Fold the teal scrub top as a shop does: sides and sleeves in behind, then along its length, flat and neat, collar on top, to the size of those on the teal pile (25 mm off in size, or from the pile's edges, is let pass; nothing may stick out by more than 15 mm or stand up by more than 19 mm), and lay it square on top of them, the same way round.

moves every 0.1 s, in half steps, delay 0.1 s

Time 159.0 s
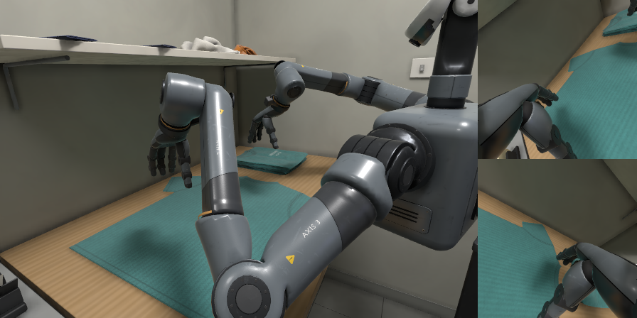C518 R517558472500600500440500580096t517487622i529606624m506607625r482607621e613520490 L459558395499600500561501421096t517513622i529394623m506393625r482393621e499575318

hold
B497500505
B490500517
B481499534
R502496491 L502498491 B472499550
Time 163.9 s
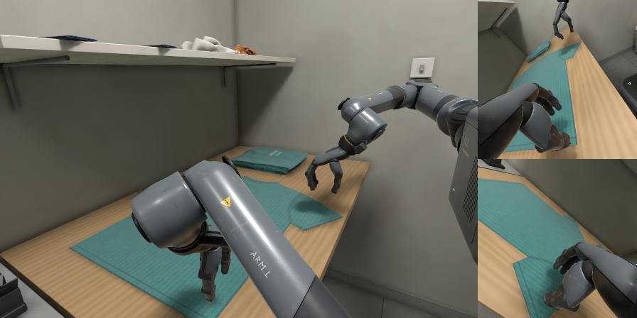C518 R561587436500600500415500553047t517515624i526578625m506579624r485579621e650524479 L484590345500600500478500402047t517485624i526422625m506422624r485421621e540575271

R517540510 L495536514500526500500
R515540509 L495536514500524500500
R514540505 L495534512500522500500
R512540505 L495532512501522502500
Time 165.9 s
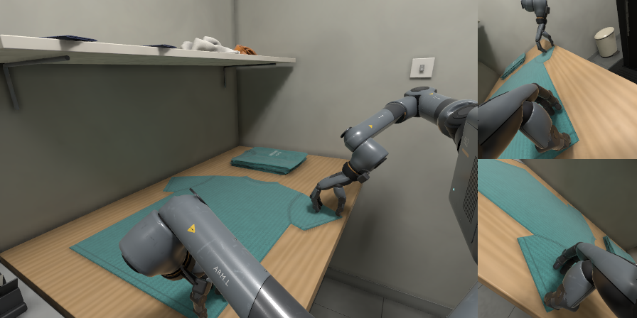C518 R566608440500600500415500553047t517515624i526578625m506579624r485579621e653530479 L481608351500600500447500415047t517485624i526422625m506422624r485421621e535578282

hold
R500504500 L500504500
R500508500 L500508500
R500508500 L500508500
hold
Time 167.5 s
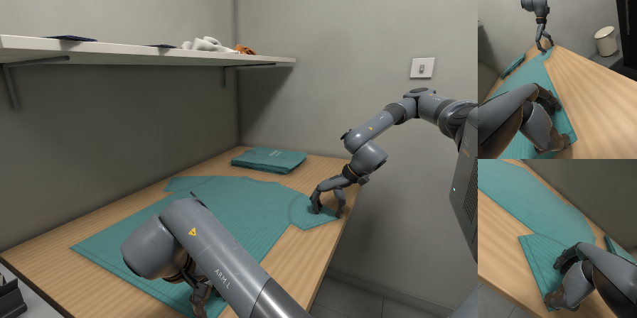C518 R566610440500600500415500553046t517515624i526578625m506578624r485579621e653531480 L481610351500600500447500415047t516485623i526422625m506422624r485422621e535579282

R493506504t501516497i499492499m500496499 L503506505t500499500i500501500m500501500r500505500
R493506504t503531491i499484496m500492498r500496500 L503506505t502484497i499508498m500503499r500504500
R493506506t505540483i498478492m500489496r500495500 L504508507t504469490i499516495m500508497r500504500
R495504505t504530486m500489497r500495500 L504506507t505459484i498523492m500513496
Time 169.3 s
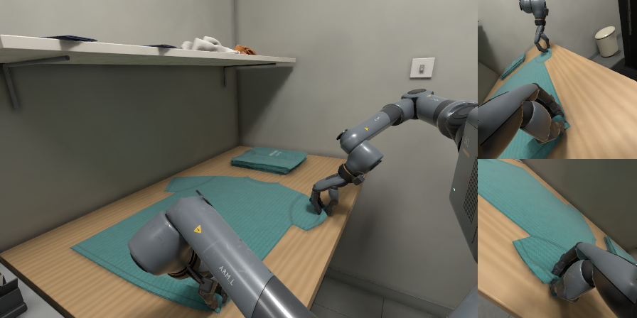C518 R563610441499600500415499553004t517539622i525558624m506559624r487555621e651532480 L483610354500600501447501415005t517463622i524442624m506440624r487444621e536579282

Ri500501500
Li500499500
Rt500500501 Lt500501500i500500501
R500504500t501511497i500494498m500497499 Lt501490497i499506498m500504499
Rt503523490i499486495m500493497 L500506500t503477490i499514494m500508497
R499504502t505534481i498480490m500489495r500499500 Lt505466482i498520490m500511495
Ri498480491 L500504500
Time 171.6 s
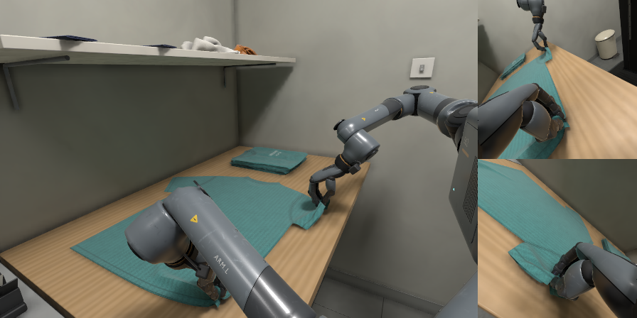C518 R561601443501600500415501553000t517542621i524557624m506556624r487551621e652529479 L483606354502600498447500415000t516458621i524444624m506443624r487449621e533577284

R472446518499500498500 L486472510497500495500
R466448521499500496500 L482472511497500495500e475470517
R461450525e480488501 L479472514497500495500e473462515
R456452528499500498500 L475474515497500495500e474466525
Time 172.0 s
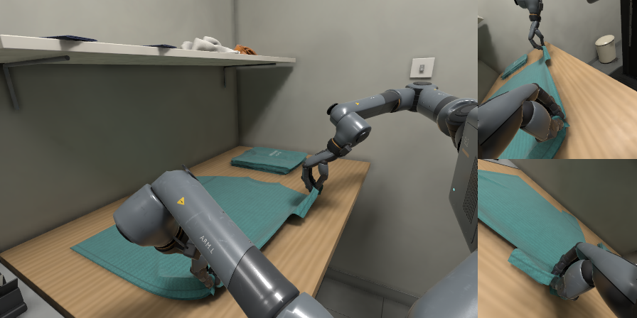C518 R555590446502600499415503553000t517542621i524557624m506556624r487551621e651526479 L480599356507600496447500415000t516458621i524444624m506443624r487450621e529573288

R448456532499500498500 L473478517497500495500e476472535
R445464535498500499500 L472480520497500495500e476466535
R441470536 L470482518497500495500e476460535
R441474536499500498500 L468486519497500497500e480464540
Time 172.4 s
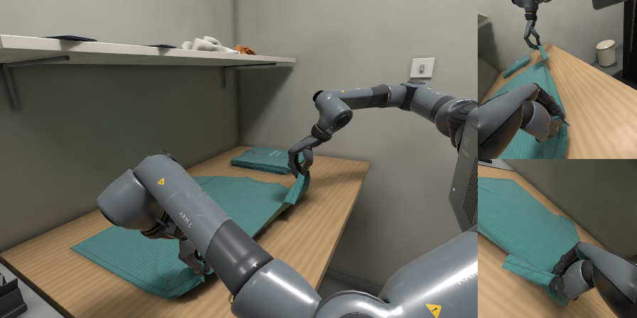C518 R544580453504600497415505553000t517542621i524557624m506556624r487551621e644525480 L474594360511599493447500415000t516458621i524444624m506443624r487449621e523565295

R441480536 L468490519497500497500
R443486535499500498500 L470492518497500497500
R445494535 L472496518497500497500
R449496534 L473498517497500497500
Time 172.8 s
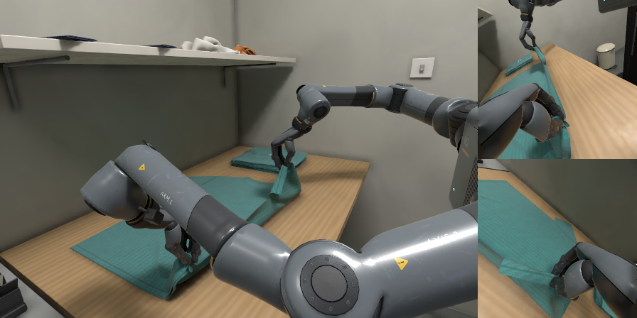C518 R532576461506600496415507553000t517542621i524557624m506556624r487551621e634527480 L467592364515598491447500415000t516458621i524444624m506443624r487449621e519558305

R454500531500502500500 L475500515497500497500
R463504524 L481500513
R479504514500500500500 L489500507
R493500504 L496498501500500500500
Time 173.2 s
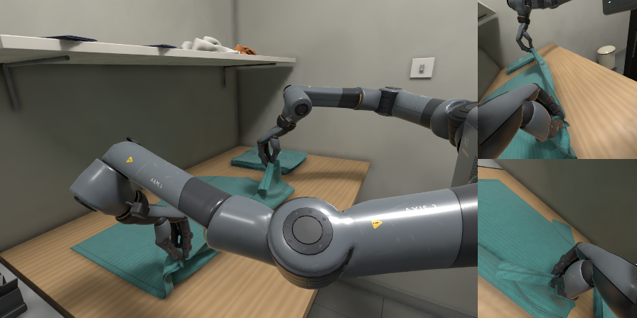C518 R522576467507600496416508553000t517542621i524557624m506556624r487551621e626529479 L462592367518598489447500415000t516458621i524444624m506443624r487449621e517551317

L500498500
hold
hold
hold
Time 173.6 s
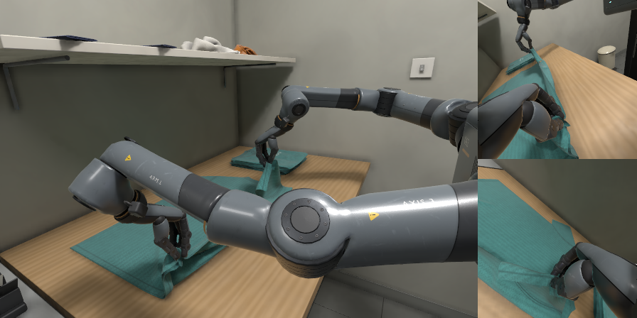C518 R521576468507600496416508553000t517542621i524557624m506556624r487551621e625529478 L462592367518598489447500415000t516458621i524444624m506443624r487449621e517550319

hold
hold
hold
hold
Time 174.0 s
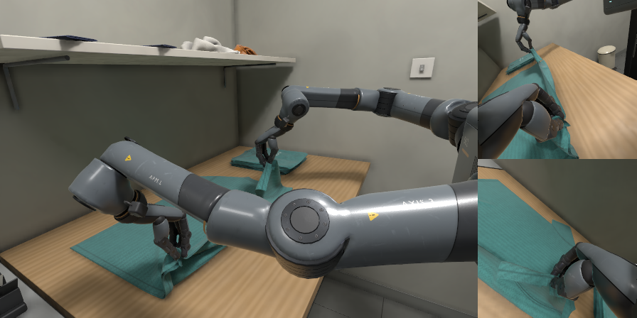C518 R521576468507600496416508553000t517542621i524557624m506556624r487551621e625529478 L462592367518598489447500415000t516458621i524444624m506443624r487449621e517550319

hold
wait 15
R491504506 L498502501
R481510513499500498500 L495506503501500502500
R473516515 L491510506
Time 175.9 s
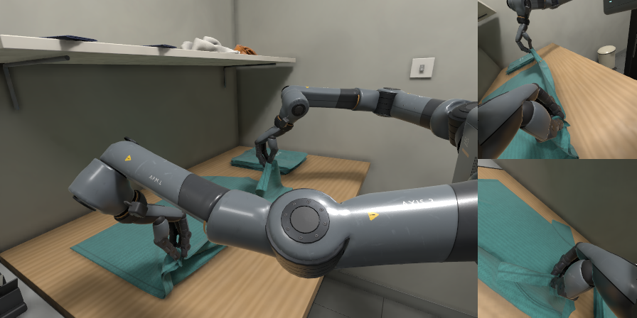C518 R520576468507600496416508553000t517542621i524557624m506556624r487551621e624530478 L462592367518598489447500415000t516458621i524444624m506443624r487449621e517550319

R470518518498500499500 L489510505501500502500
R468520521498500499500 L491510506503500503500
R468524521499500498500 L491512506
R468528519499500498500 L489514505501500504500
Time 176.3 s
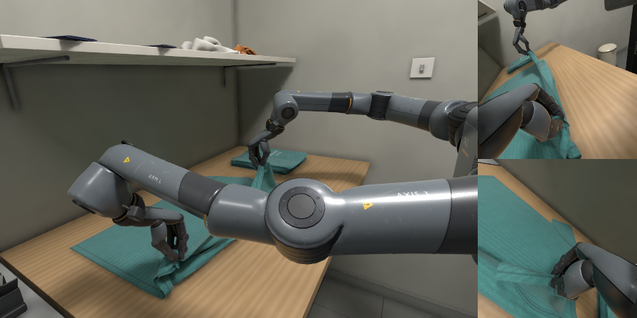C518 R514580472508599494416510553000t517542622i524557624m506556624r487551621e618532477 L460594369516598490447500415000t516458621i524444624m506443624r487450621e517549323

R466532521499500498500 L489516507502500506500
R468534521499500498500 L493518506e507480535
R470534518 L495516503501500504500e509466549
R473536517500500500500 L497506503501500504500e502486522
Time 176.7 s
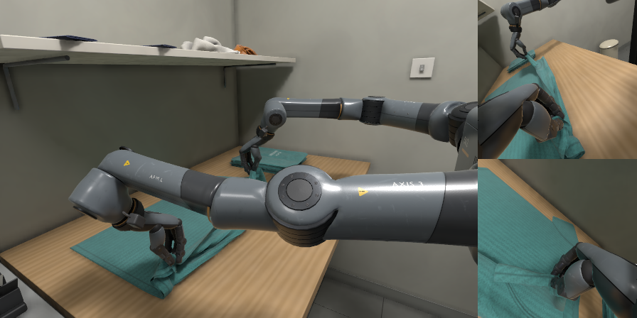C518 R507587477511599494416512553000t517542622i524557624m506556624r487551621e611536474 L458598370514599492447500415000t516458621i524444624m506443624r487450621e518545330

R477536516 L496502501e499512482
R486522508500500500500 Le498518476
hold
hold
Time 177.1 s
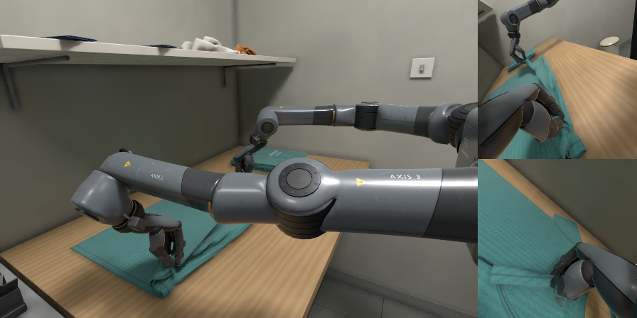C518 R502594480511599493416513553000t517542622i524557624m506556624r487551621e606540471 L457599371512599492447499415000t516458621i524444624m506443624r487450621e518545331

hold
R500500500
hold
hold
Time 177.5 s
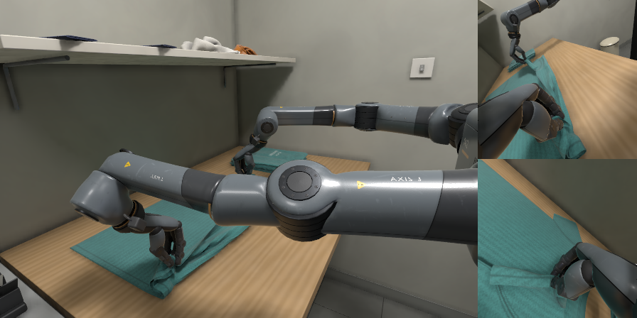C518 R502593480511599493416513553000t517542622i524557624m506556624r487551621e606540471 L457599371512599492447499415000t516458621i524444624m506443624r487450621e518545330

hold
hold
L501500498e500510484
R501500496 L503500495 B501500498
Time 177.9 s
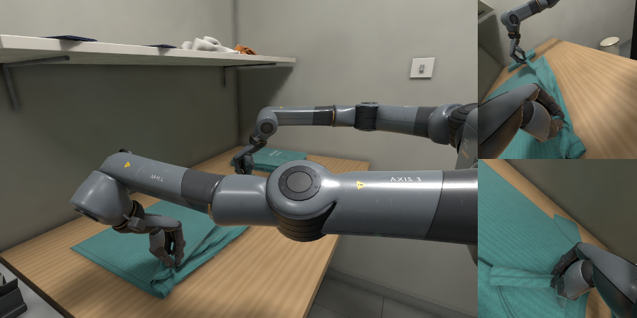C518 R502593480511599493416513553000t517542622i524557624m506556624r487551621e606540471 L457599371512599492447500415000t516458621i524444624m506443624r487450621e518545330

R502500491 L504500491502498499500 B503500496
R503500489 L507500488 B505500493
R505500486500498500500 L510500483500498500500 B507500490
R506500482 L515500478500498500500 B509500488
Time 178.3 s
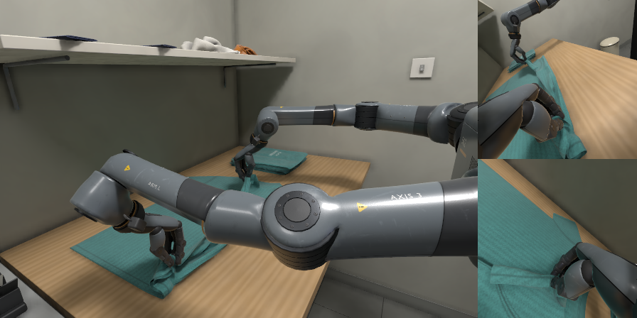C518 R502593480511599493416513554000t517542622i524557624m506556624r487551621e606539472 L457599371512599493446500416000t516458621i524444624m506443624r487450621e516550323

R505500478498496501500 L517500471500496500500 B511500486
R503498470 L517500462499496498500 B512500485
R501498463499496498500 L518500456499496498500 B513500483
R498500459499494498500 L520500449500494500500t507468482 B514500482
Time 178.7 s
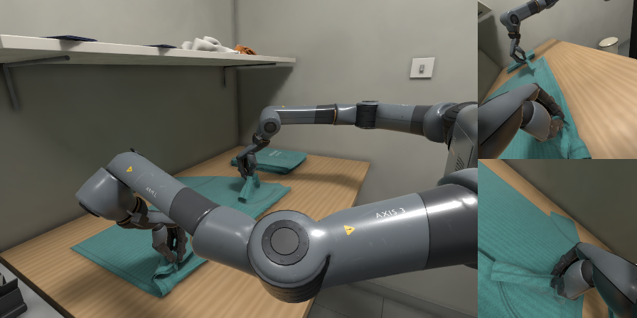C518 R504593482511599492417513555000t517542622i524557624m506556624r487551621e609539476 L457599374512599492445500417000t515458621i524444624m506443624r487450621e512557316

R497500457500492500500 L521500445502492499500 B515500481
R496500453500492500500 L522500443501492498500 B516500480
R496500452500492500500 L522498441499494498500 B516500480
R493500450500494500500 L521500439500494500500 B516500479
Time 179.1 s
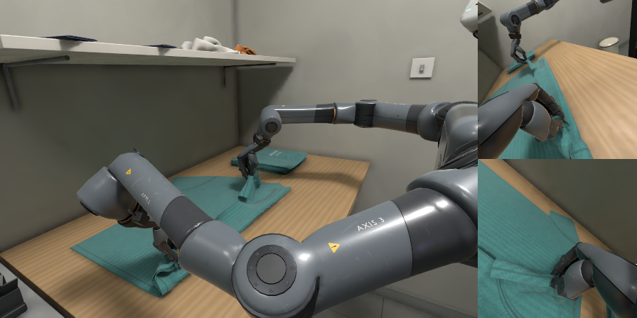C518 R505593483511599493418513555000t517542622i524557624m506556624r487551621e609539480 L457599375512599492445500417000t516458621i524444624m506443624r487450621e507561310

R493500450500494500500 L521500437500492500500 B516500479
R493498448500492500500 L521498437499492498500 B516500480
R491498451500492500500 L519498439499492498500 B515500481
R487498452500492500500 L517500440499494498500 B514500482
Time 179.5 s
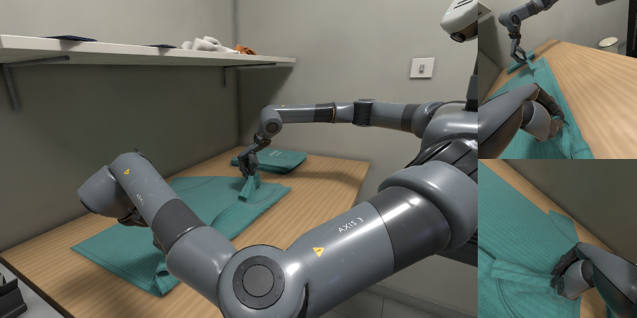C518 R506593483511599493418513556000t517542622i524557624m506556624r487551621e609539484 L457599376511599492444500417000t516458621i524444624m506443624r487450621e503562306

R488500455500492500500 L516500442500494500500 B513500484
R489500457498492501500 L515500446500492500500 B512500486
R490500461498494501500 L514500451499494498500 B510500487
R489498468500494500500 L510500458499494498500 B509500489
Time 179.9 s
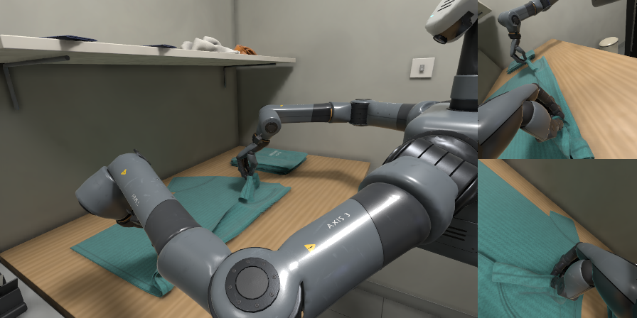C518 R504593483511599492417513555000t517542622i524557624m506556624r487551621e608539487 L457599375511599492445500416000t516458621i524444624m506443624r487450621e501561302

R491498471 L507498465 B507500492
R490500478500496500500 L505498470500496500500 B505500495
R491500482500496500500 L504500476500496500500 B503500497
R492498486 L502500483
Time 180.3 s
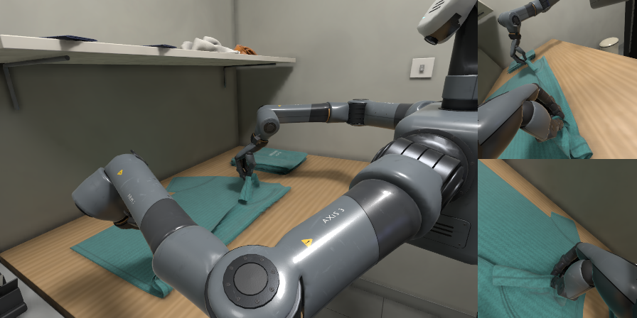C518 R503594482511599493417513554000t517542622i524557624m506556624r487551621e606539488 L456599373512599493446500416000t516458621i524444624m506443624r487450621e500559301

R494498491500498500500 L501498489500498500500
R495500495 L500500492
L500500494e502490493
R498500499
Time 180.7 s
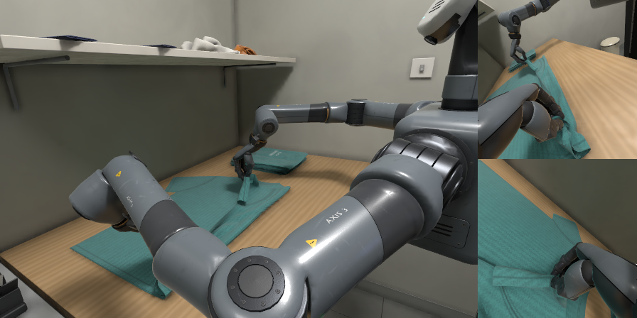C518 R501593480511599493416513553000t517542622i524557624m506556624r487551621e604539488 L456599371512599493447500415000t516458621i524444624m506443625r487450621e501558299

hold
hold
hold
hold
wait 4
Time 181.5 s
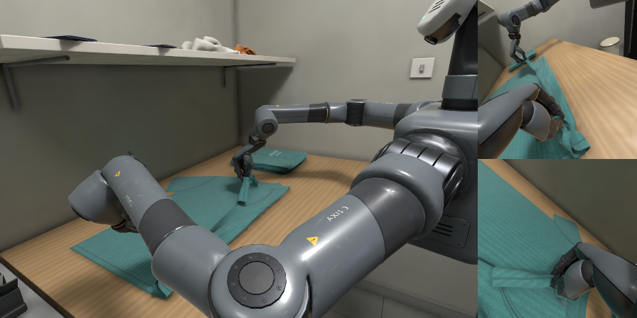C518 R501593480511599493416513553000t517542622i524557624m506556624r487551621e604539488 L456599371512599493447500415000t516458621i524444624m506443625r487450621e501557298

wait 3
Lt508468482m500502498r499493500
Lm500492499r499492500
Lm500492499r499492500
Lm500491500r499492499
Lm500489501r499491500
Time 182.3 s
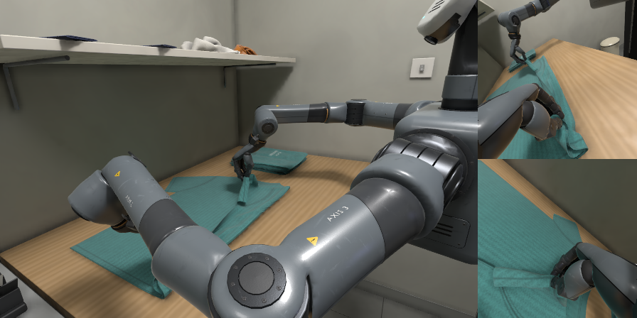C518 R501593480511599493416513553000t517542622i524557624m506556624r487551621e604539488 L456599371512599493447500415000t514454620i524443625m506435624r486441621e501557298

Lr499490500
Lr499489501
Lr499489500
Lr499488500
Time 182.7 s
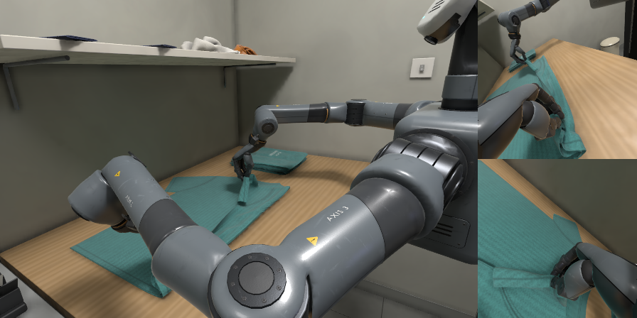C518 R501593480511599493416513553000t517542622i524557624m506556624r487551621e604539488 L456599371512599493447500415002t513452619i524443625m506426625r485429621e501557298

hold
hold
R498504501 L498506501501500502500
R495510503 L494512502
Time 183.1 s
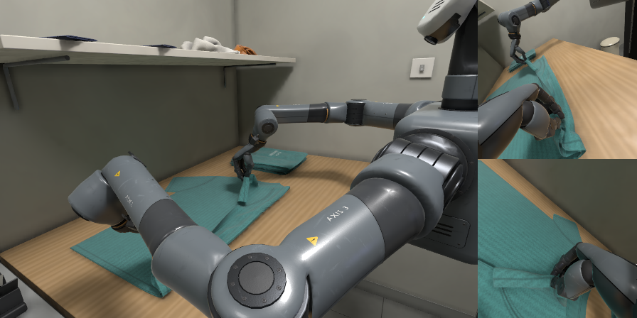C518 R501593480511599493416513553000t517542622i524557624m506556624r487551621e604539488 L456599371512599493447500415002t513452619i524443625m506425625r484419621e501557298

R491516506 L490516503503500503500
R489516507 L487516505503500505500
R489518507 L485512506503500505500
R489518507 L483508506
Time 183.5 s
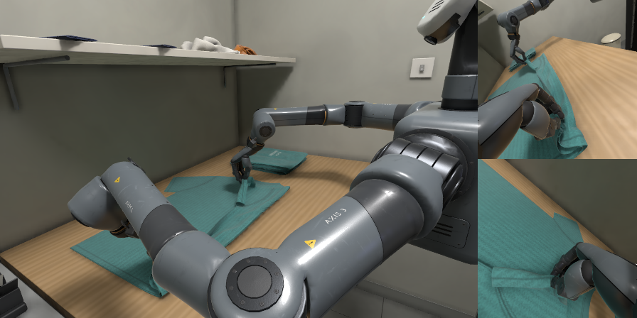C518 R499597481511599493416513553000t517542622i524557624m506556624r487551621e602540487 L454603372509599494447500415002t513452619i524443625m506425625r484419621e501558299

R489520507 L481506507501500504500
R489520507 L480506509502500506500
R489520507 L478502510503500505500
R491516506 L480502509
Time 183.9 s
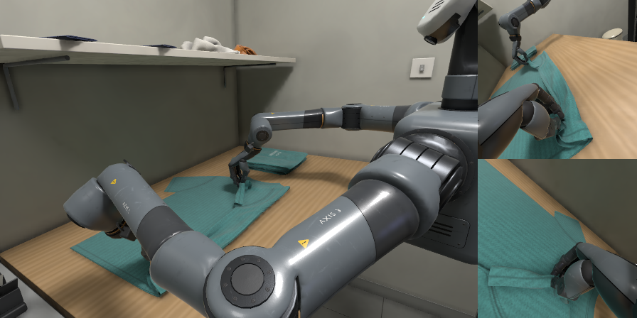C518 R496601483511599493416513553000t517542622i524557624m506556624r487551621e600542486 L450604374506600496447500415001t513452619i524443625m506425625r484419621e500560302

R493514506 L482502509501500502500
R493512504500498500500 L483500506501500502500
L491498504
L497500503
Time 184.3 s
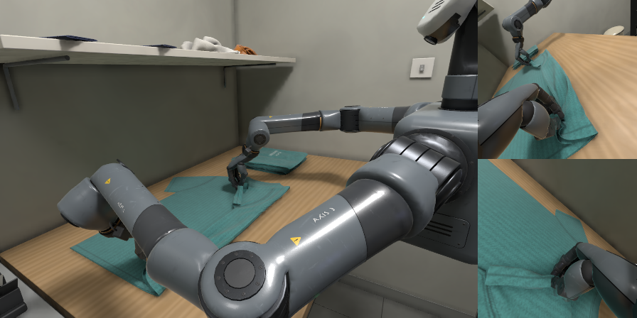C518 R495604484511599493416514552000t517542622i524557624m506556624r487551621e598544485 L446604375505600497447500415002t513452619i524443625m506425625r484419621e498561306

hold
R500500500
hold
Rt504528486i499482492m500493497r500503500 L503494497
Rt501506497i500497498m500505500r499508500 L509486494
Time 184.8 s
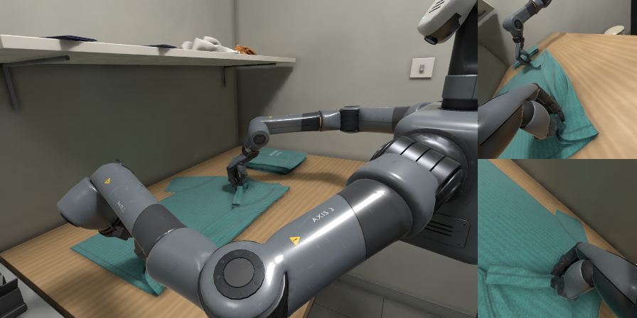C518 R495604484511599493416513552000t517542622i524557624m506556624r487551621e598544485 L445604376505600497447500415002t513452619i524443625m506425625r484419621e498561306

R500498500t500482502i501514500m500515501r498520500 L514480492499500498500
R499498502t500475502i502518500m500515500r498523500 L516476492
Rt500473502i502519500m500516500r499516500 L518478489498500499500
Rt500486500i501509500m500509500r499508500 L520478489497500497500
